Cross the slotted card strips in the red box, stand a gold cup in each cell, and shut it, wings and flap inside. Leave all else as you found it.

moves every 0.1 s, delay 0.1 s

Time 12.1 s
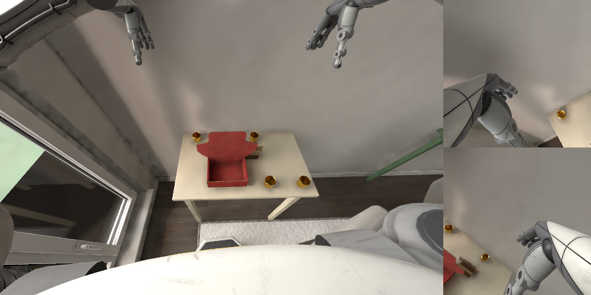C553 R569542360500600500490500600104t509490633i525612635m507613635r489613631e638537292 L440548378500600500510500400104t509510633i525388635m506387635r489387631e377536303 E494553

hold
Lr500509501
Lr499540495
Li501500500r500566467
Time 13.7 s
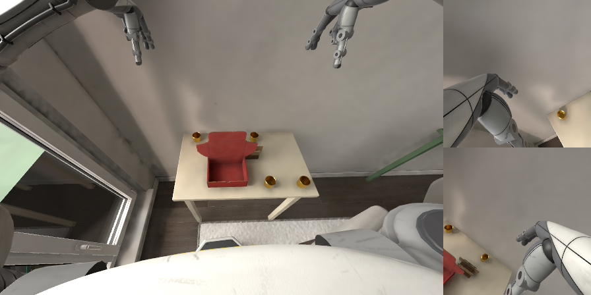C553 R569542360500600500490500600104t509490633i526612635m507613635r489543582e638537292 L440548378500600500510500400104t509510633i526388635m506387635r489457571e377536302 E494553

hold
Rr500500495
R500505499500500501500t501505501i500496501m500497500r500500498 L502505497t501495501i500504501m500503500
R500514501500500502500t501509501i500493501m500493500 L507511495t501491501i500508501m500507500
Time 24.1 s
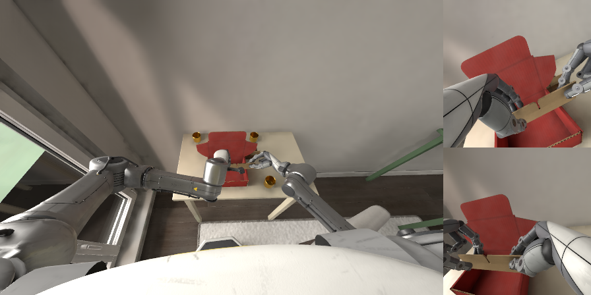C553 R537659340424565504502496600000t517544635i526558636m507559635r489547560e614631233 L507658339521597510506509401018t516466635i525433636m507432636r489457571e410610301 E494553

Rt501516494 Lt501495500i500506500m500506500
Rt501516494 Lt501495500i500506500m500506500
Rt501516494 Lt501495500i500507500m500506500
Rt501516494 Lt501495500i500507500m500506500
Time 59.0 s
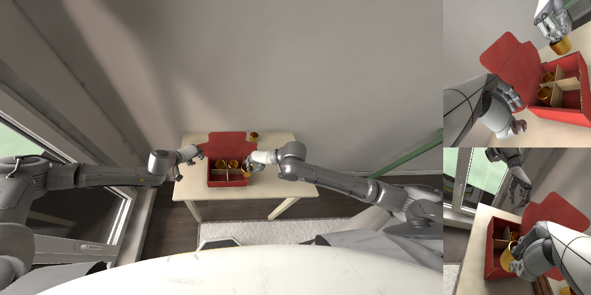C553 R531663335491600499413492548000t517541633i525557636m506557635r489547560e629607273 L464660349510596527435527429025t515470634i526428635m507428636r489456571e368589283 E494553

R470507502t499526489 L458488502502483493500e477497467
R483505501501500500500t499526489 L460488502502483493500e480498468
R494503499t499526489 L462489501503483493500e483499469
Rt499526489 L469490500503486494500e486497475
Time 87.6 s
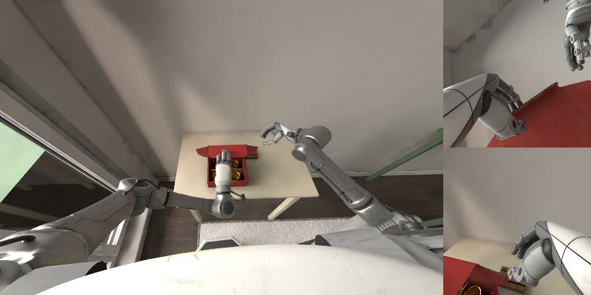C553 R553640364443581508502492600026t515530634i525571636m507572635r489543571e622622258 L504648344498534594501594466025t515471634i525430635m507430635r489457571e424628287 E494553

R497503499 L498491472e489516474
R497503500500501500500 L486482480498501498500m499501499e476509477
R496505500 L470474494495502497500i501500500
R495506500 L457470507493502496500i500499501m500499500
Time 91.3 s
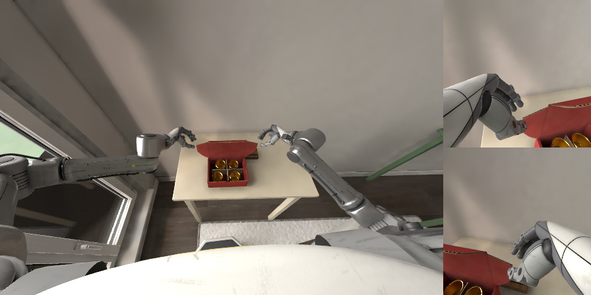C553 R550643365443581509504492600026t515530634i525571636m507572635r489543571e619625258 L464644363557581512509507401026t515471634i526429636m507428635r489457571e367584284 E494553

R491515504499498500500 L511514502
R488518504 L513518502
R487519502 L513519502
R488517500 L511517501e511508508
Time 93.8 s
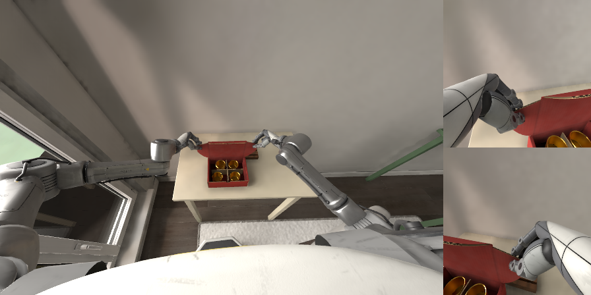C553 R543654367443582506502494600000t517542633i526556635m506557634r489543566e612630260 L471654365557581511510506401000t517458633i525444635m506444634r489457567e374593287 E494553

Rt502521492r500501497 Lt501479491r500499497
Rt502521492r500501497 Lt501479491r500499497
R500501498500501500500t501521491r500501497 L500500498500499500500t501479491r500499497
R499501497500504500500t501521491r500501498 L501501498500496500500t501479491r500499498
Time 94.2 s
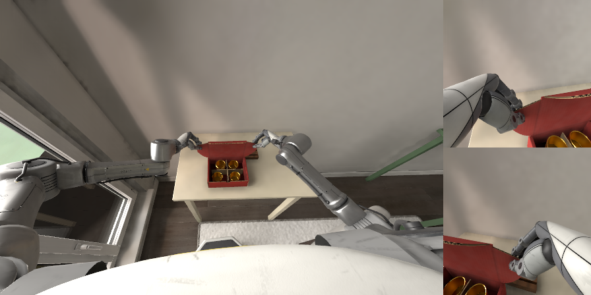C553 R543654367443582506502494600000t517542634i525556635m506557634r489544562e612630260 L471654365557581511510506401000t517458633i525444635m506444634r489456563e374593287 E494553

R498501496500509500500t501521491r500501499 L501501496500492499500t501479491r500499498
R497502494500514500500t501521492r500502499 L502502494500486498500t501479491r500499499
R497502493500518500500t501520492 L502502493501482497500t501479491r500499499
R497502492500520500500t501520491 L503502492501481496500t501479491e511524493
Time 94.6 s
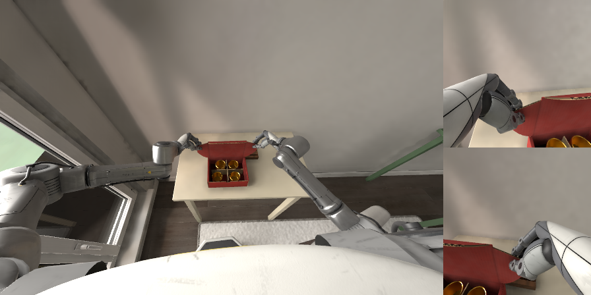C553 R543654366444582515517494598000t517543634i525556635m506557634r489546560e602637254 L471654364556580519525506403000t517458633i524445635m506444635r489454560e376600284 E494553

R496502492500521500500t501520491 L504503492502480496500t500479491e514524494
R495502491500520500500t501520492m499490495 L504502491502480497500t500479491
R495502490500520500500t500520492 L506502490501480497500t500479492
R494502489500521500500t500520492e455514488 L507502489501480497500t500480492
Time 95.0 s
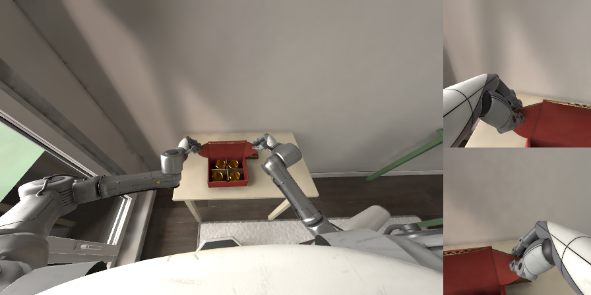C553 R543654364451582530544494589000t517543633i525555635m506558634r489547560e584645246 L472654361552577536551506414000t517458633i524445635m507443635r489454560e382611280 E494553

R493502489500521500500t500520492m500489494e466509493 L508502488502479497500t500480492
R491502488500520500500t500520492e480504500 L510502488503479497500t500479491
R491501489500519500500t500520492e489502505 L512501489502481498500t500479492
R490501490500515501500t500520492e494501508 L512501490502485498500t499480492
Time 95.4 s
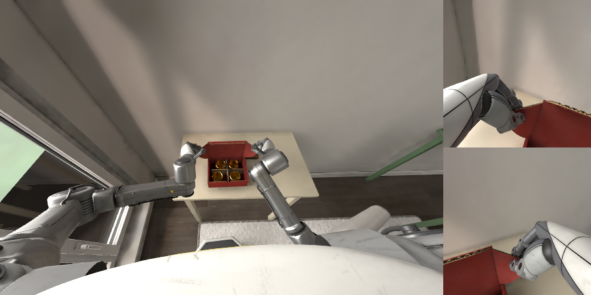C553 R541654360462582543568494573000t517543633i525556635m506558634r489547560e575648243 L474654358542574552573506432000t517458633i524445635m506443635r489454560e394622278 E494553

R488501491500510501500t500520492e499499510 L513501491502489499500t499480491i498512495
R484501491t500520492m500490495e504498511 L516501491t499480492m499509496
R482501492500501500500t499519492i497487494m500491496e504498511 L519501493t499480492m500507497
R480502493t499520492i497485494m499493497e498500509 L521502495t499479491
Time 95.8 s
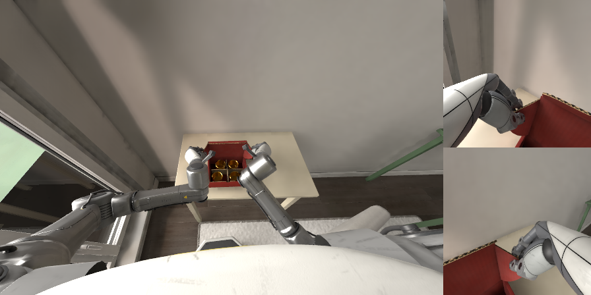C553 R537654356467581548577494563000t517543633i525558636m507555633r489547560e576647245 L478654354535573559582506443000t517458634i526442636m506446633r489454560e402627277 E494553

R481505493502499500500t499520492i497485494m499495497 L520504494502501499500t499479491m500504498
R486509489505498501500t499520492 L516508489505502499500t499478491
R490513484508498501500t502522491m500495497 L513512484508503499500t502478491m499507496e507512485
R492516482509497501500t502522491 L511515483509503500500t502478491e506515478
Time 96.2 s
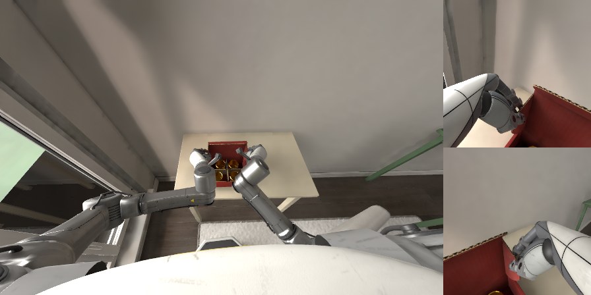C553 R533655353468579553578490561000t517542634i524562637m506554633r489547560e575648239 L482655351534570563583509445001t517458634i526438637m506445634r489454560e406631274 E494553

R493517483509497501500t502522491 L511517483509503500500t502478491e505514478
R494519484508498502500t502522491 L510518484508503499500t502478491e505513477
R494520485507499503500t502522491 L509519485507502497500t502478491e507515473
R494520486505501506500t502522490 L508519487505500494500t502478491i496520493e511516469
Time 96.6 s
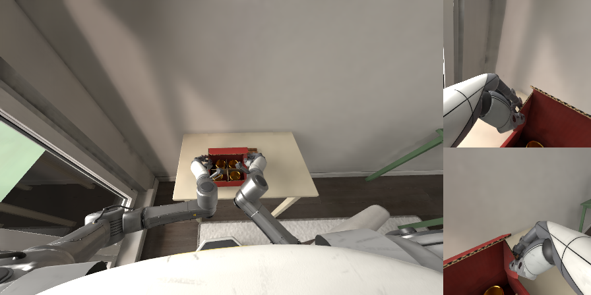C553 R533659347469570564580483558001t517542634i525563637m507555633r489547560e577647229 L483660346533560573584516448001t517459634i526437637m506445634r489454560e409637263 E494553

R495521487504504508500t502522490 L508520488504498492500t502478491e514516467
R497521489503507511500t502522490m499493496e493499485 L506520489502495489500t502478491e517515467
R498520490501507511500t502522491e499499491 L504519490501495488500t502477490e516513469
R499517492501505509500t502522490e505499497 L504516492501497490500t502477491m500509495e512509475
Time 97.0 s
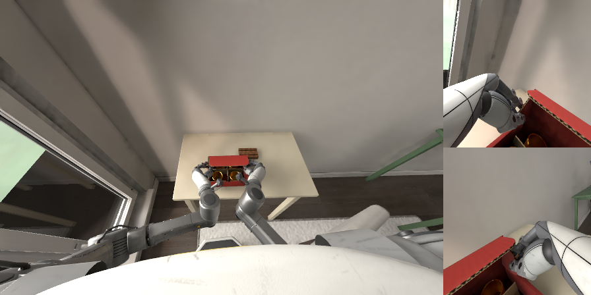C553 R533665342468561572587489548000t517542634i526562637m506555633r489547560e574647222 L483666341534550580590508457001t517459634i527439637m506444634r489454560e415644249 E494553

R499513495501502506500t502522491i497483494e506499499 L503513494501499494500t502477490i495517493e507505483
R498509497500500503500t502522491e504499500 L503508497500500497500t502477491
Rt502522490i496485494 Lt502478491i496516494
Rt502522490 L503502499t502478490
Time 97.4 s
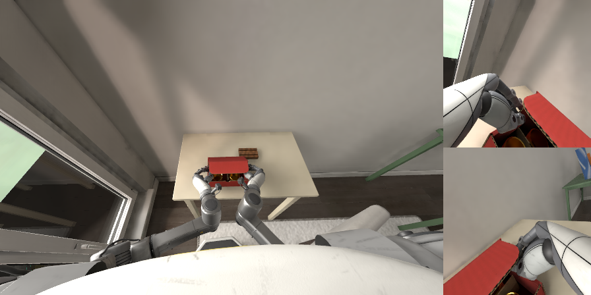C553 R533669340467557575590495543000t517542634i527560637m506555633r489547560e576646221 L483669339534546582592502461001t517459634i526440637m508444634r489454560e417645244 E494553

Rt503522490 Lt502477490i497515494
Rt503523490 Lt503478491m498511494
Rt503523490 Lt503478491
Rt503523490 Lt503477490
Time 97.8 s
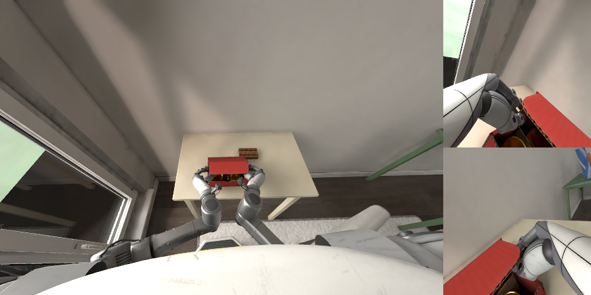C553 R533669340467557575590495544000t517542634i525560637m506555633r489547560e576646221 L483669338534546582592502461001t517459634i527440637m507444634r489454560e417645244 E494553

R499502500t502518493i498487495m500495497 L503501500t502486495i497509497m499506497
R500501501499499501500t501514495i498489496m500497499 L501499501498502499500t500498500i500502500m500501500e500501497
R500501501498499501500t501512496i498490497m501498499 L500498501t500501500i500499500m501499500e500501495
Rt501510497i498491497m501499500 Le500500497
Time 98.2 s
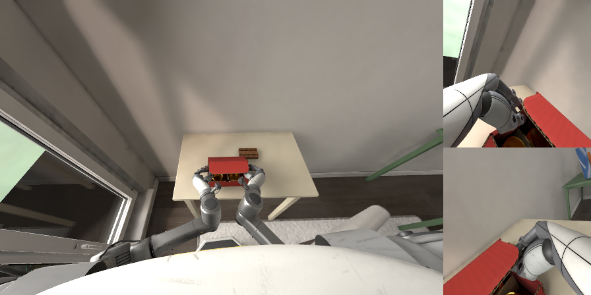C553 R533668340466558574590496544000t517541634i526560637m506555633r489547560e576646221 L483669339535548581592501460003t517460634i527439637m507443635r489454560e417646242 E494553

R499502500t501509497i498492497 L501500498t500501500i500499500m500499500
Rt501508497 L501501492t500501500i500499500m500499500e503502488
Ri499493498 L500502485t499504500i500496500m500495500
Ri499494498 L499503475t499507500i499492499m500490500r500502504
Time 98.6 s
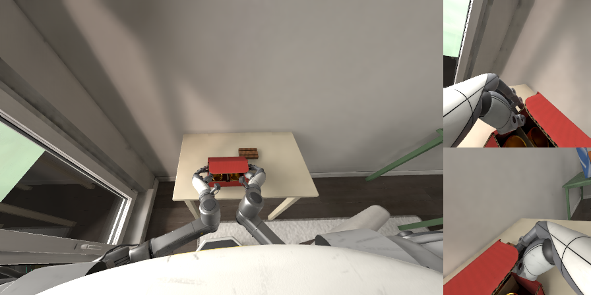C553 R533669340466558574590496544001t517541634i526560636m507556634r489547560e576646220 L483669336536548580591501459008t517462634i527435638m507440635r489454560e418646238 E494553

Rt501507498m499499499 L496501473500502503500t498510500i499489498m500485500r500501506
L488494483500505508500t498511500i499489498m500487500r500501506
L481488495500509512500t498512500i499492499m500490501r500501506e468491504
Rm500499500r500499501 L478484504501511515500t498510500i499494500m500493501r500501505e462487513
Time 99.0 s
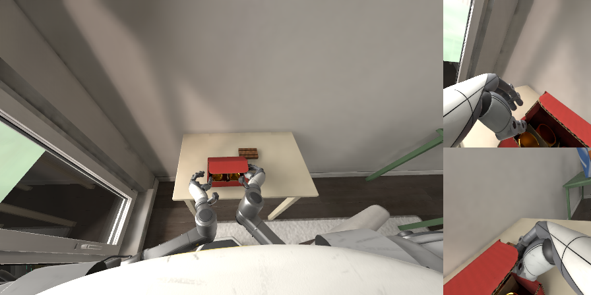C553 R533669340466558574590496544001t517541634i526560636m506556633r489547560e576646221 L478666329536552578588509453035t514475634i526423635m507424635r489456567e410645234 E494553

L479482510501512516500t499505500e464485517
L483479517501512516500t500501500r500500502e468483522
L488477523501512516500e472482529
L493475529501512516500e477482535
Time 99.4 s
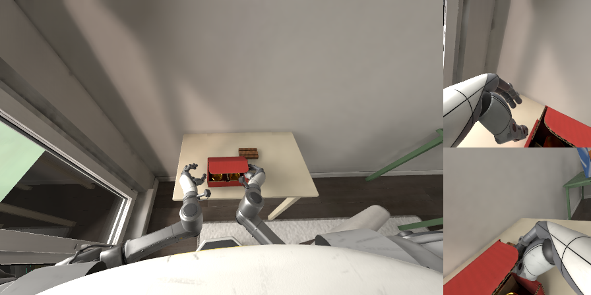C553 R533669340466558574590496544001t517541634i526560636m506556634r489546561e576646221 L472659334536558573576527440043t514480634i525420636m507420636r489456571e399640239 E494553

L498475532500512516500e483482539
L504475533500512516500e489482541
L511477530501512516500e494482542
L517480524501512516500
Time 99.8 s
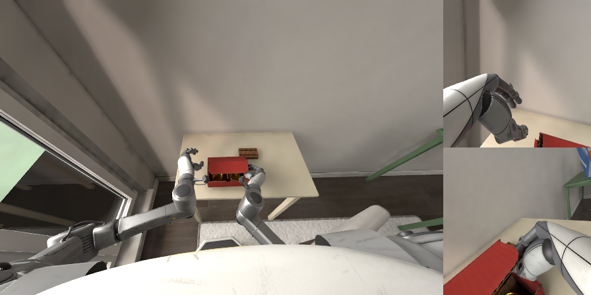C553 R533669340466558574590496544001t517541634i526560636m506556634r489546561e576646221 L473648348533567566553545428043t514479634i525420636m507420636r489456571e392631259 E494553

L520483516500512516500
L524485507500512516500
L526488499501512516500e506488530
L527492491501512516500e507489527
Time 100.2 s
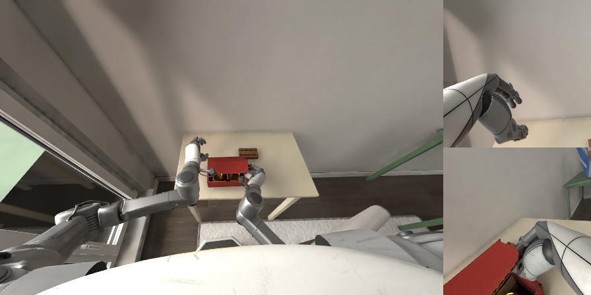C553 R533668340466558574590496544001t517541634i526560636m506556634r489546561e576646220 L482642352527574561528555421043t514479634i525420636m507420636r489456571e393626271 E494553

L527495485500512516500e508491522
L528497478500512516500e510494518
L528499473500512516500e512496516
L527501471500511515500e513497515
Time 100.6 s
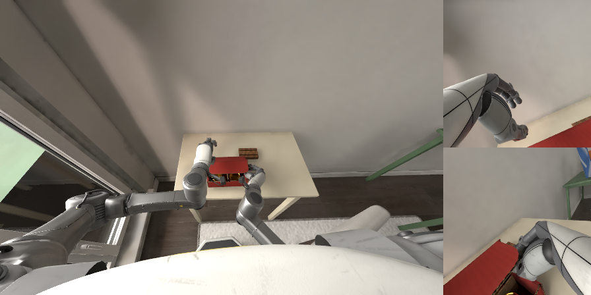C553 R533668340466558574590496544001t517541634i526560636m506556634r489546561e576646220 L494640344519579558501559419043t514479634i525420636m507420636r489456571e398624278 E494553

Rt503507498r500500501 L524502472500510514500
Rt503507498 L518501478500508510500
Rt503507498 L511501486499505506500
Rt503507498 L504501494499502503500
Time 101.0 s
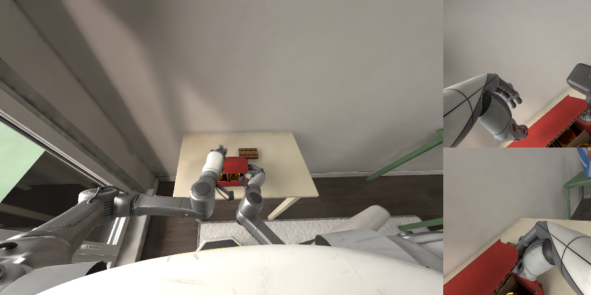C553 R533669340466558574590496544001t517541634i526560636m506555634r489546562e576646220 L501641335513581557483558420043t514479634i525420636m507420636r489456571e402624281 E494553

Rt503507498 L501501497500501501500
Rt503507498 L500501499
Rt503507498m500499499
Rt503509497 L500503499
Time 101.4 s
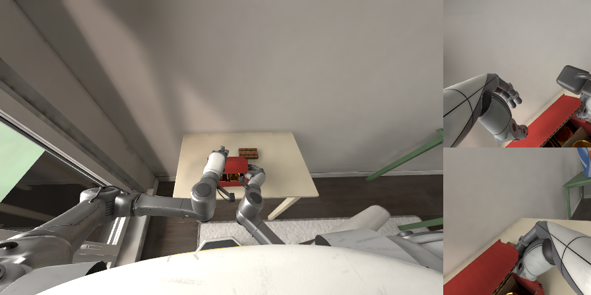C553 R533669340466558574590496544001t517541634i526560636m506555634r489546562e576646220 L501641334513582556481558420043t514479634i525420636m507420636r489456571e403624282 E494553

Rt503509497i498493498m500498499r500500499 L499509498
Rt502505499i499496499m500499500 L499514497e499501499
R498500500t500501500i500499500m500499500r500500501 L499516497e499501499
R498500501499499499500t500499500i500501500m500501500r500500501 L500515497e500501498
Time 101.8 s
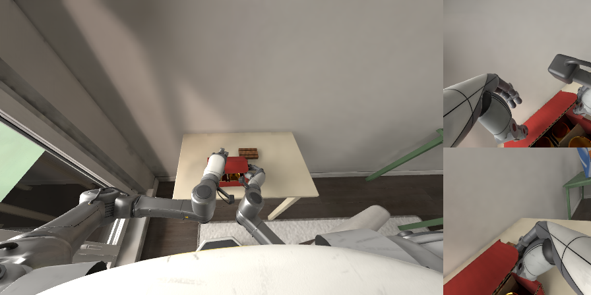C553 R533668340466558574590496544001t517540634i526560637m506556634r489546561e576646221 L501645334513582556481558420043t514479634i525420636m507420636r489456571e402625280 E494553

L500513498e500501498
R500501497t500499500i500501500m500502500 L500510499e500500499
R501501490t500499500i500501500 Le500499501
R502502483t499496500i500504500m500504500 Lt500502500
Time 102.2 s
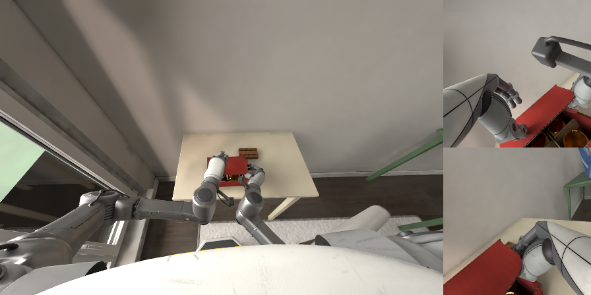C553 R533669339466559573589496545005t517539634i526563637m506558634r489546562e576646219 L501649333513582556481558420042t514478634i525420636m507420636r489456571e402626279 E494553

R503503476t499492500i500510499m500509501r500499503
R508504477500498500500t498490500i500512499m500512501r500499505
R518508488499493499500t499494500i499506499m500510501r500499506e531490492 Lt500503500
R525509504498487497500r500499505e547488508 L500501499
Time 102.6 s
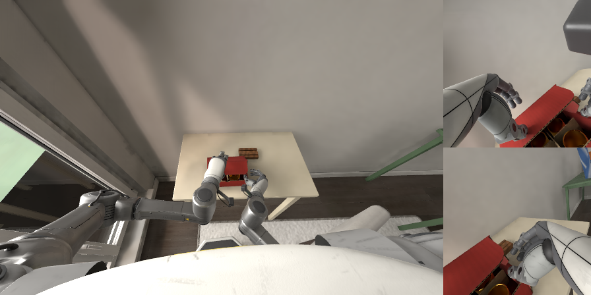C553 R537670331463560571587496549026t515530634i526573636m506569635r489545567e583643213 L501649334513582556481558420043t514479634i525420636m507420636r489456571e403626279 E494553

R526508519496484496500r500499504e552487523
R523503529496482496500i500499500e551486535
R516499536496482496500e548485546 Lt500501501
R508496541496482496500e543483555
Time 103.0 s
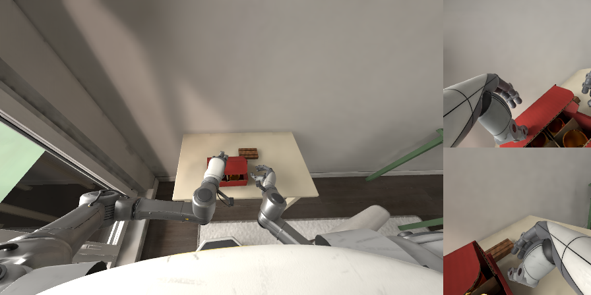C553 R545672342451566557572494569026t515529634i525572636m506571635r489544571e603637226 L501649333513582556481557420044t514480634i525420636m507420636r489456571e402626279 E494553

R501494544496482496500e538480562
R496494544496482496500e533477565
R492495543496482496500e527474567
R487497542496482496500e521471567
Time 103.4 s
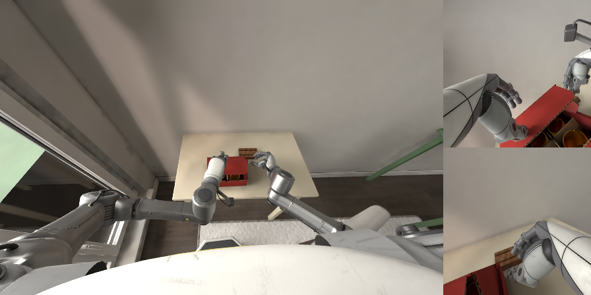C553 R543670359442571539552495585026t515529634i525572636m506571635r489544571e615629251 L501649333513582556481557420044t514480635i525420636m507420636r489456571e402626279 E494553

R483499539496482496500
R479502535495482495500 L499502499
R475505531495482495500 L499504499t500500499
R471508526496481495500 L499506500
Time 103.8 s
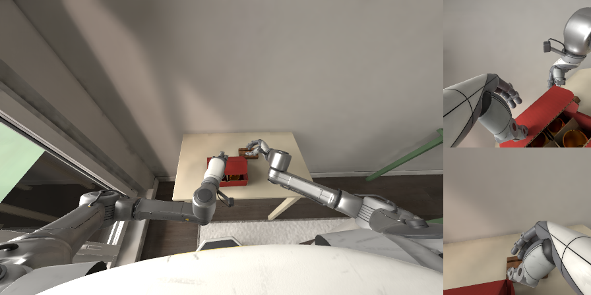C553 R535671374439577519528499596026t515529634i525572636m506571635r489544571e617619275 L501649333513582556481557420043t514480634i525420636m507420636r489456571e402626278 E494553

R468513520496481496500 L499506500
R466517515496482496500 L499506500
R463520511496482496500 L499506500
R464520505497485496500 L499506500
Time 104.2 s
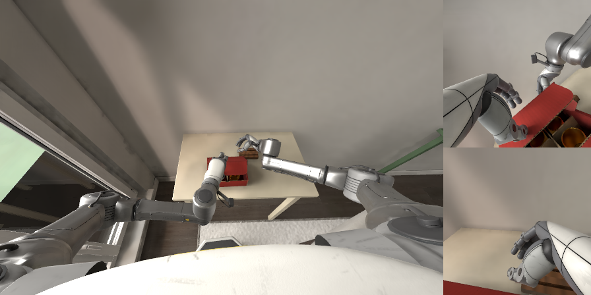C553 R522678380440580498501503600026t515529634i525572636m506571635r489544571e610611295 L501651333513582556481557420043t514479633i525420636m507420636r489456571e402627278 E494553

R468517496498490497500e480489528 L499507499t500501501
R475513488499495498500e487498513 L500508499501500499500
R482508486e492504503 L500509500503499499500
R488505489e495504499 L499510501504500499500
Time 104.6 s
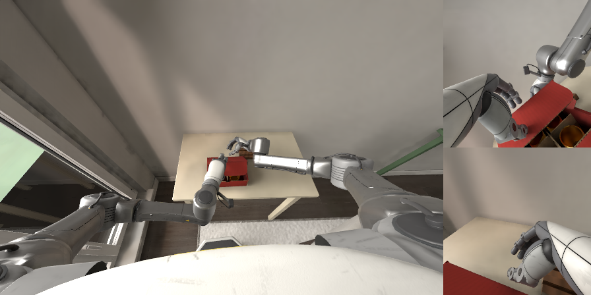C553 R511683377443582491492505600026t515529634i525572636m506571635r489544571e604611301 L501654333513581557482559421042t514478634i525420636m507420636r489456571e403627276 E494553

R493503494e498500501 L499512503504500499500
Re500498502 L499514505t500502500
L499516506499500500500
L499516507497500501500
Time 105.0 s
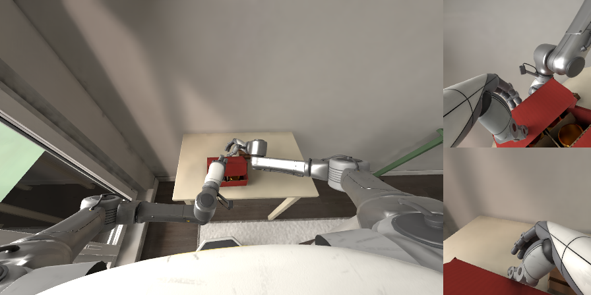C553 R510684376443582491492505600024t515531634i525572636m506571635r489544571e603612301 L501659335514579559483561422044t514480634i525419636m507420636r489456571e403628276 E494553

L499516505497500501500e501497506
Rt500497501 L499515502497500501500
L499515499
L499516497500500500500
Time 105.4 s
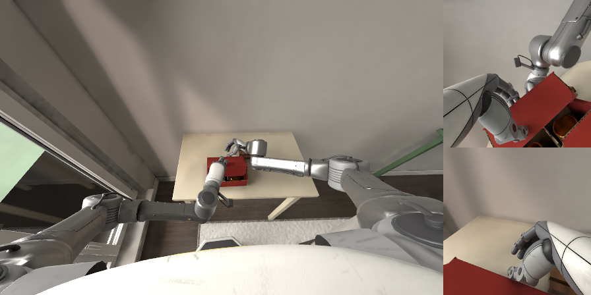C553 R510684376443582491492506600025t515531634i525572636m506571635r489544571e603612301 L501664336513582556482557420045t513480634i525419636m507420636r489456571e404628276 E494553

Rt499497500 L499516495502500499500t500499500
L499515494504500499500
Rt499496500 L499515493506500499500t500498500i500502500
L499514492507500499500
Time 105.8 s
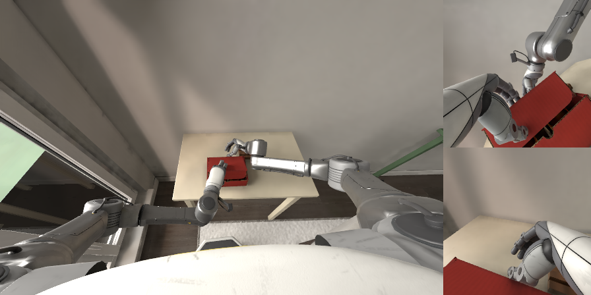C553 R510684376443582491492506600024t515531634i525572636m506571635r489544571e603612301 L501670334513579560483561423046t513481634i526418636m507419636r489456571e405631273 E494553

L499511492507500498500i500503499m499500499
L499508494506500498500t501497500
L499505496i500504499
Rt499496501 Lt500496500i500503500m500502500
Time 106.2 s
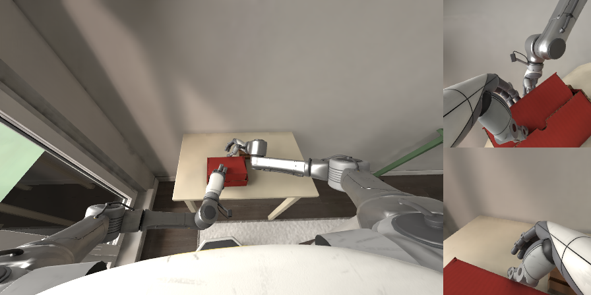C553 R510684376443582491492506600025t515530634i525572636m506571635r489544571e603612301 L501673332515574566484567428046t513480634i526417635m506418635r489456571e405633270 E494553

Lt500493499i499504500m500504500r500500498
Rt499496500 Lt500493499i499505500r500500497
Lt500496499i500503499m500502499r500500498
L498500499497500501500t500501500i501500500m500500499r500500501e496495506
